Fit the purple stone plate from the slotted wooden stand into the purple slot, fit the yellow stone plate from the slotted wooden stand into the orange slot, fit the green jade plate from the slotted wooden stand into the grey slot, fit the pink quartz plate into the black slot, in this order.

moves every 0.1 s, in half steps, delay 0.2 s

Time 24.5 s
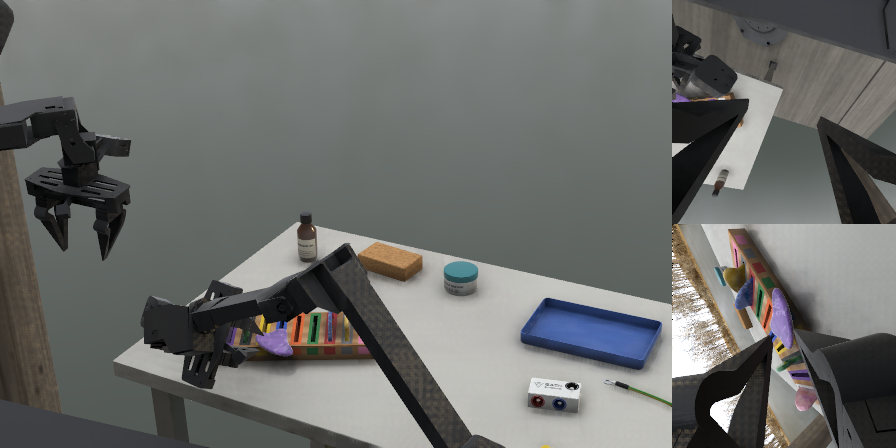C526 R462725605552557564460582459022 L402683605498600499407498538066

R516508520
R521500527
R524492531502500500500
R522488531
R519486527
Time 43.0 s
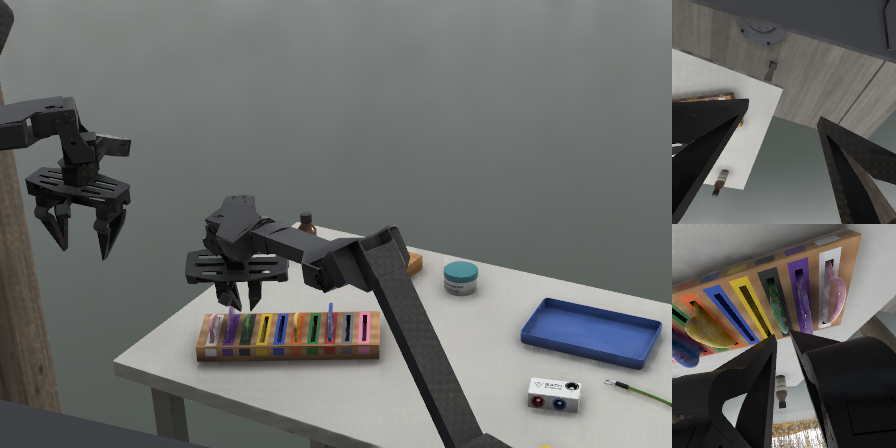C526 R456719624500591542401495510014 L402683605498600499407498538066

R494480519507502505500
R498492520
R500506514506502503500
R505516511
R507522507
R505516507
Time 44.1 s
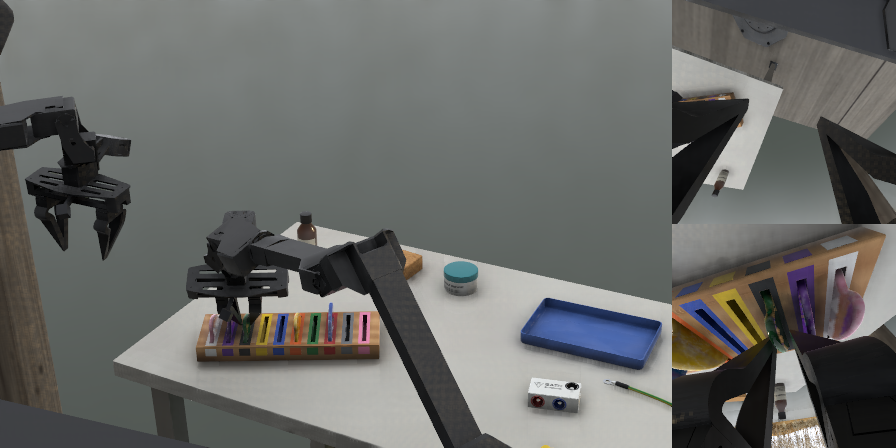C526 R455726625499590543401495510014 L402683605498600499407498538066

hold
R501486506
R501486504
hold
hold
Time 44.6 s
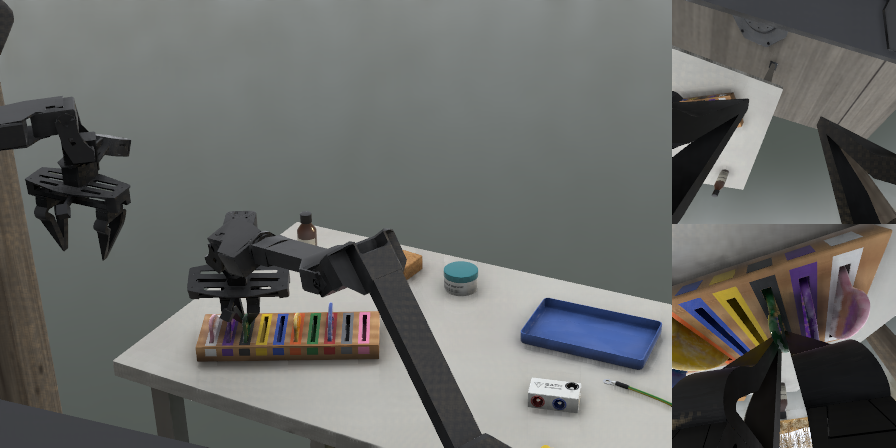C526 R456726626499590544401495510005 L402683605498600499407498538066

R499450510505500505500
R496418514509500507500
R496394514511500507500
R498372514
R506354513
R521350509
R556374507511500507500
R590406505
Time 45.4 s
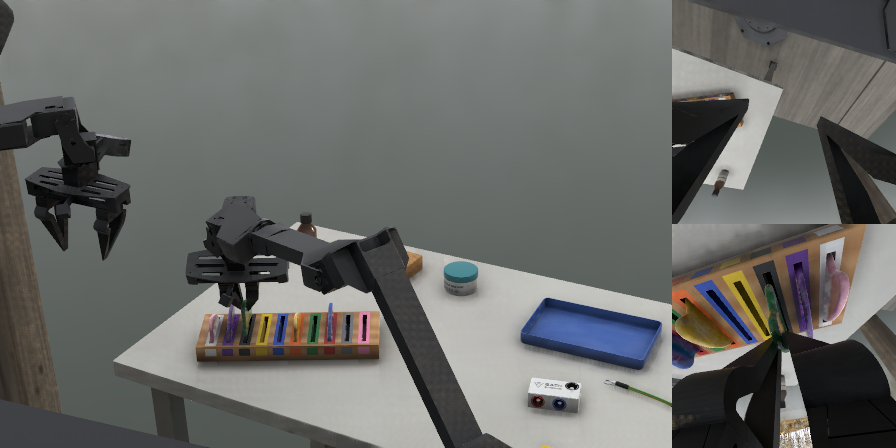C526 R456718626499590543401495510005 L402683605498600499407498538066

R620436505
R634454505
R635458503
R629460502509502505500
R613472500
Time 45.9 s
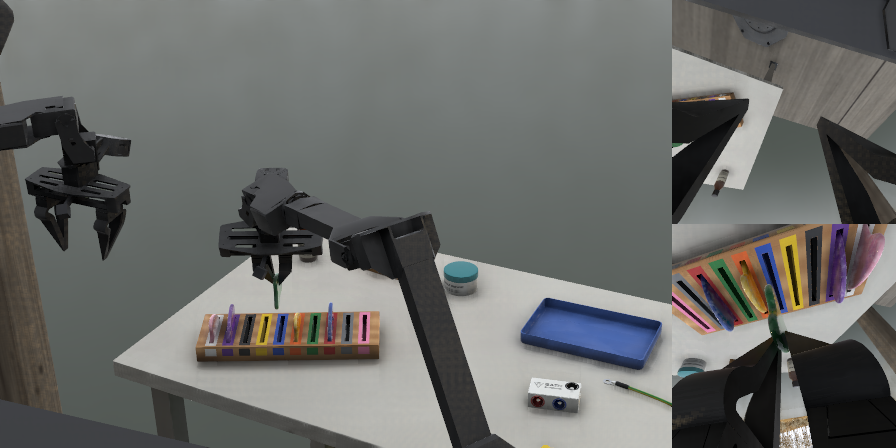C526 R472709625498590544401494509005 L402683605498600499407498538066

R595488502510502503500
R564518502506502501500
R534540502504502500500
R512538503
R503530504
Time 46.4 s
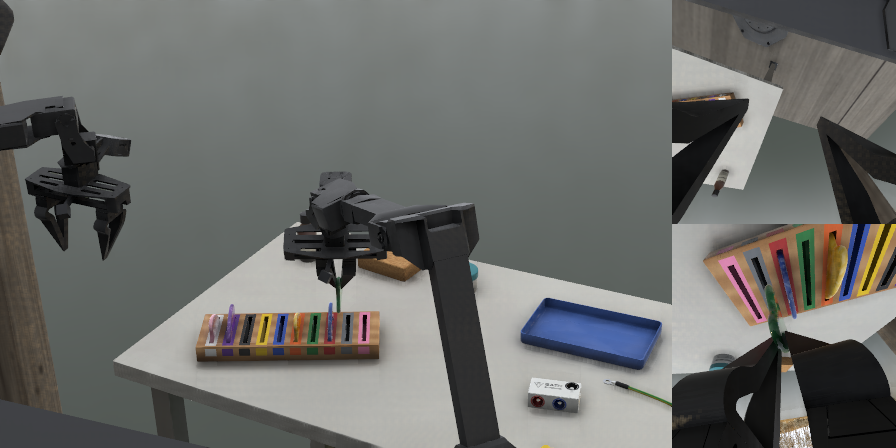C526 R493712625499589545401494510005 L402683605498600499407498538066

hold
R501500506
hold
hold
hold
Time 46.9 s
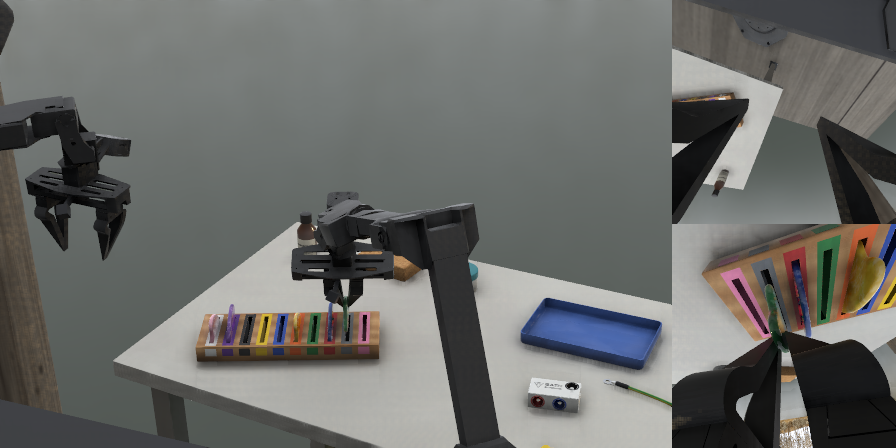C526 R495719625499589545401494510005 L402683605498600499407498538066

hold
R500486502
R498486500
R496492500502500500500
R494496501
R494502503
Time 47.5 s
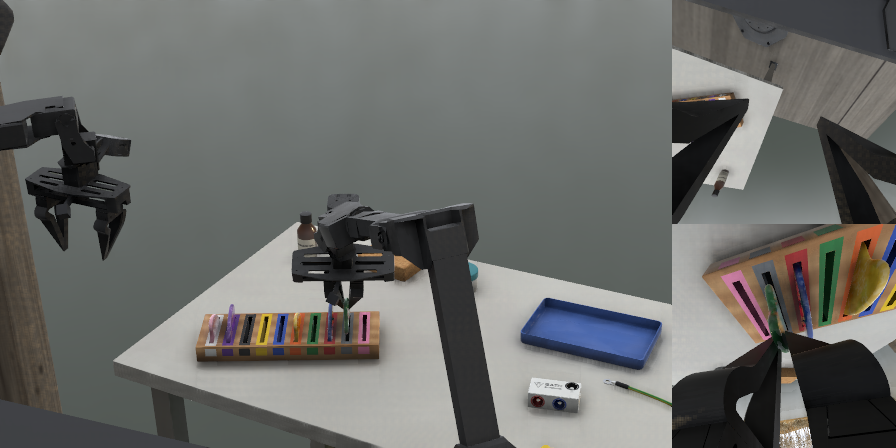C526 R495720624499590545401494511005 L402683605498600499407498538066

R494508503
R494512501
R494512501
R494512501
R494508503
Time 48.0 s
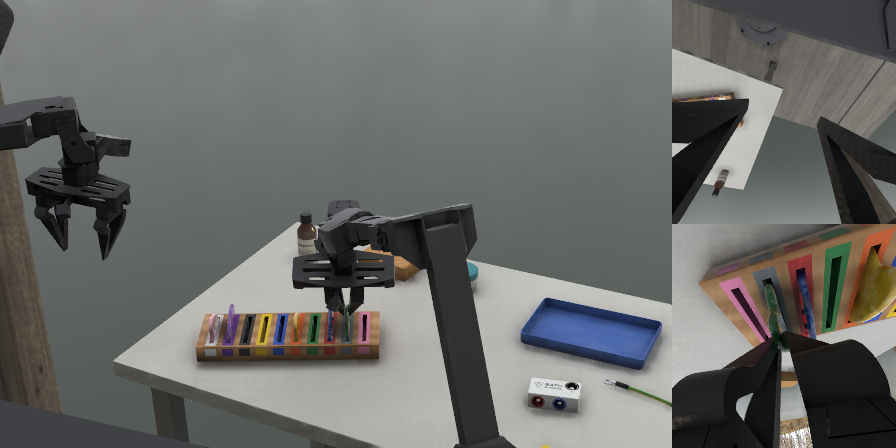C526 R495723624499590544401494511005 L402683605498600499407498538066

R494502503
hold
hold
R494490503504500500510
R494490503504500500509
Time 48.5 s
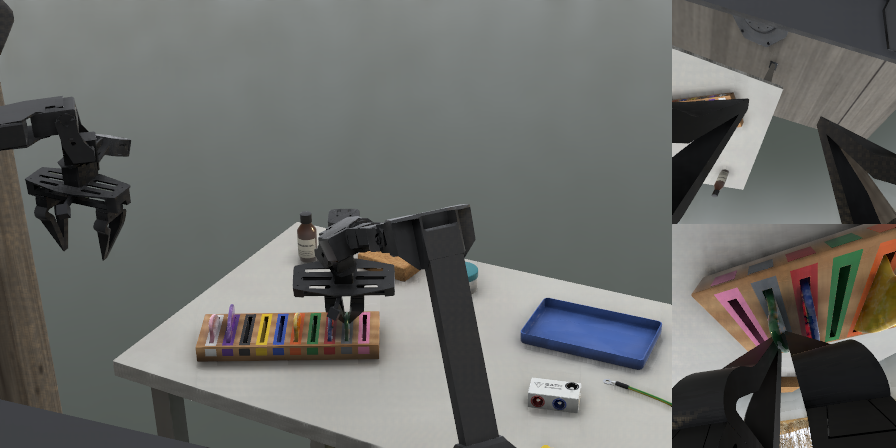C526 R495726624499590545401494511005 L402683605498600499407498538066

hold
hold
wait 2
R491450509508498503500
R488412513511498505500
R474378515513500506500
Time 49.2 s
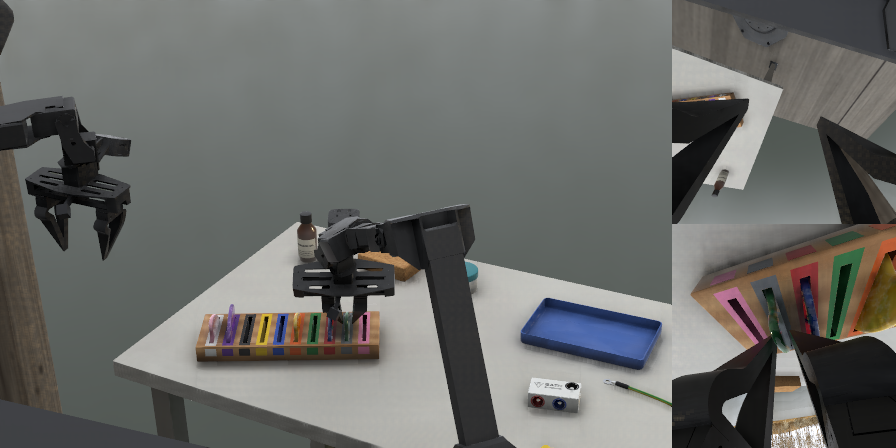C526 R495726624500589545401494511014 L402683605498600499407498538066

R454360516
R418394512514500502500
R384442506512498499500
R360468505512496499500
R351486502512496499500
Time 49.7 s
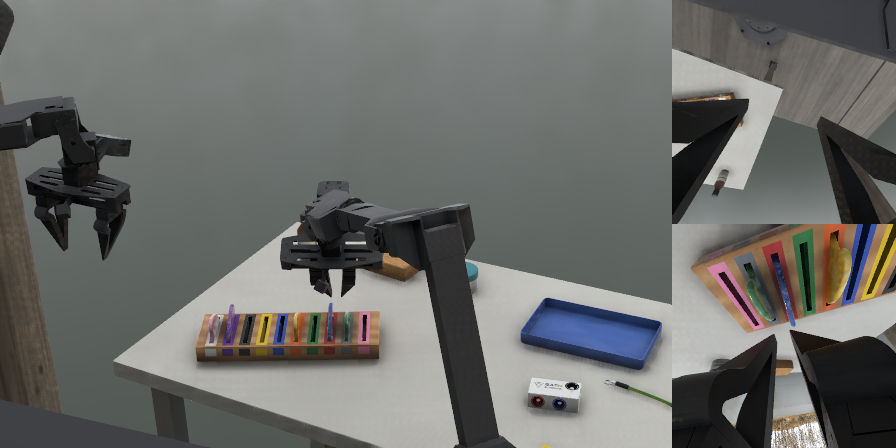C526 R489713625500588547401494513014 L402683605498600499407498538066

R352482504514496500500
R358476507514498500500
R364474507514498502500
R374476507514498502500
R392480507
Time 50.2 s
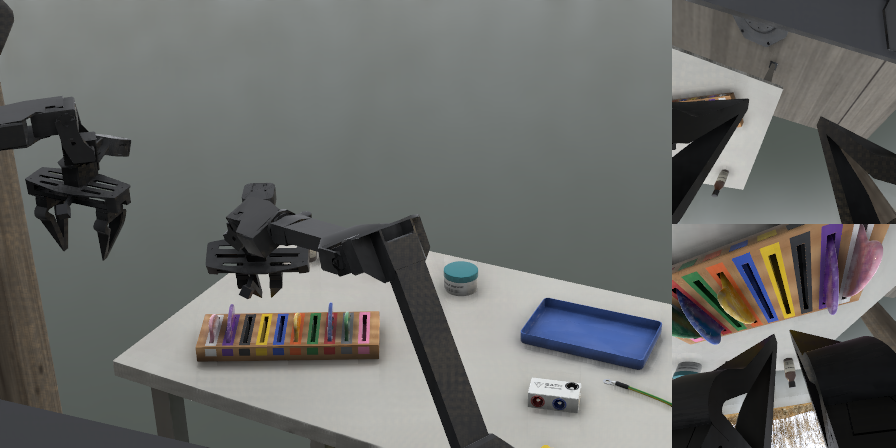C526 R462714625501586551401495511014 L402683605498600499407498538066

R413488505510498501500
R443498505
R467506504
R483500504506500503500
hold
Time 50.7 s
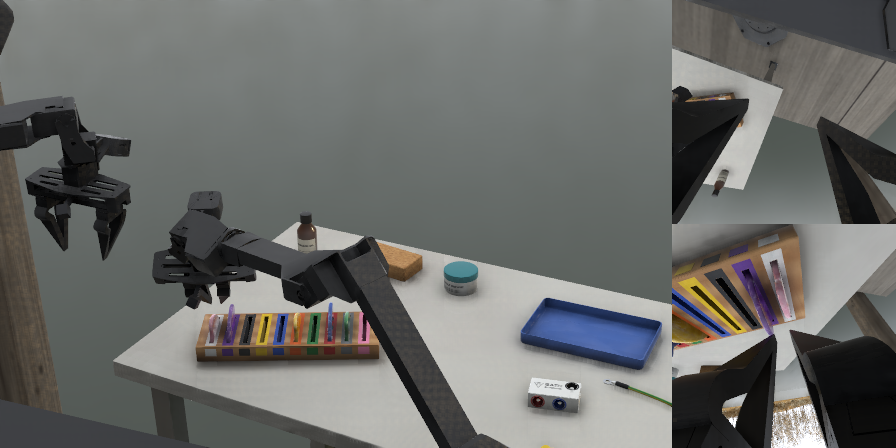C526 R444717625501584554401496509014 L402683605498600499407498538066

hold
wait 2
R491486505
R489492505503500504500
R491500507
R491504507
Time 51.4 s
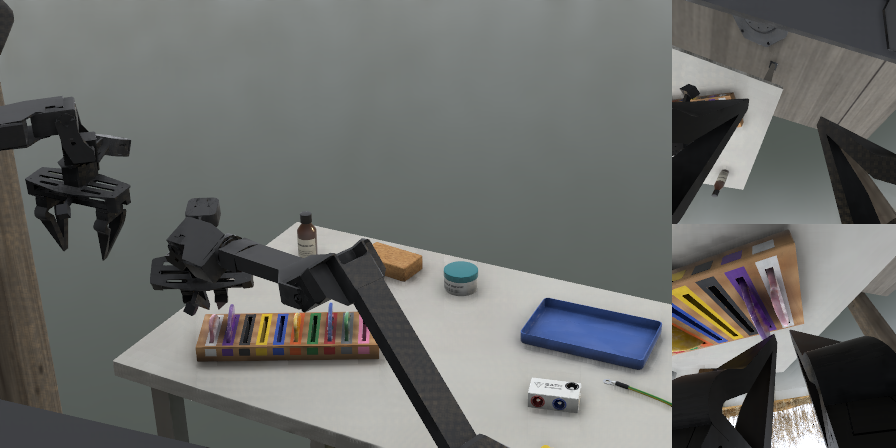C526 R444719625502584555401495510014 L402683605498600499407498538066

R493508507
R497514506
R498512504
R500506504
hold
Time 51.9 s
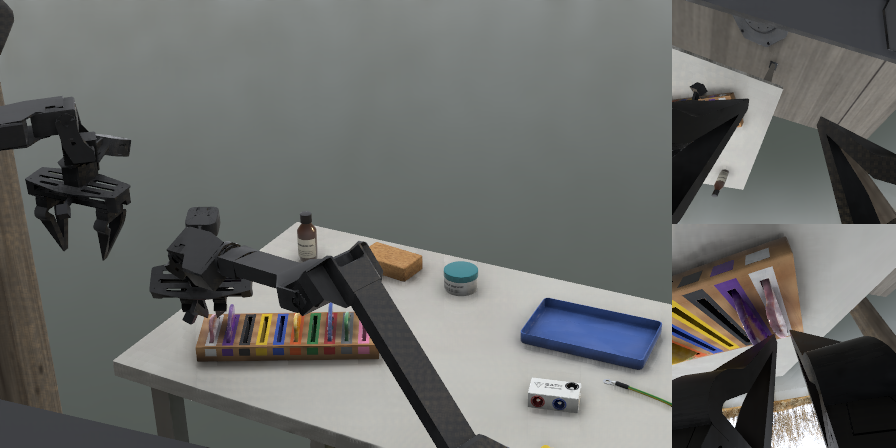C526 R443723626501584555401494510014 L402683605498600499407498538066

hold
hold
R497484506504500502486
hold
hold
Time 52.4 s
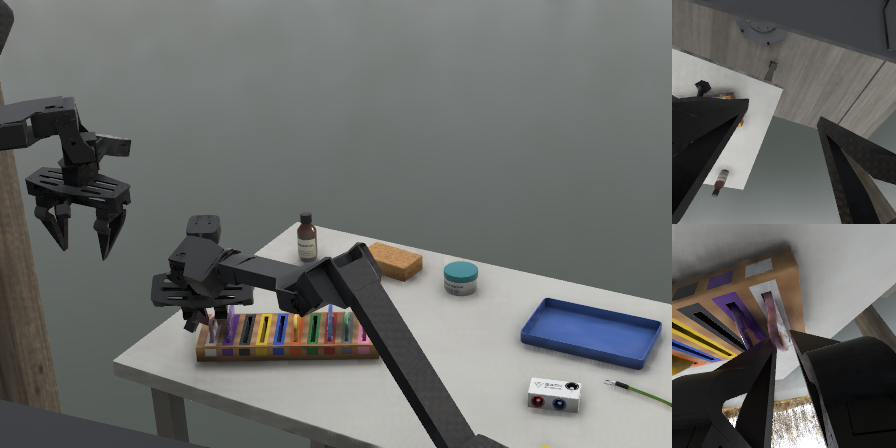C526 R443726626501584555401494510014 L402683605498600499407498538066

hold
hold
hold
hold
hold
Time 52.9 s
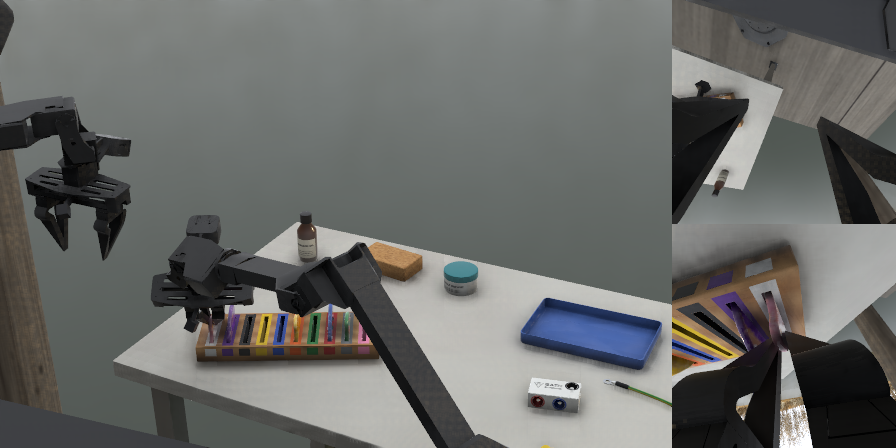C526 R443726626501584555401495510005 L402683605498600499407498538066

hold
R495448507507500505500
R491414509509500507500
R493386509
R495362509
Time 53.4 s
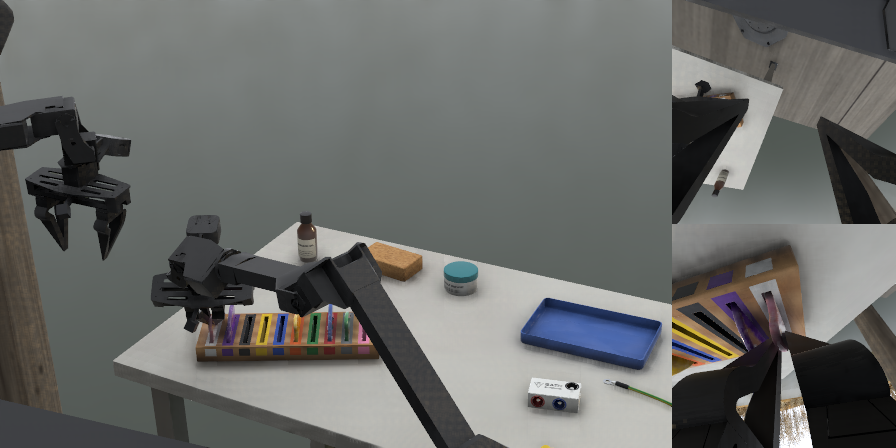C526 R443726626501584555401495510005 L402683605498600499407498538066

R515352506
R538358503509500507500
R566390504511500507500
R586436507509502507500
R575494509507502505500
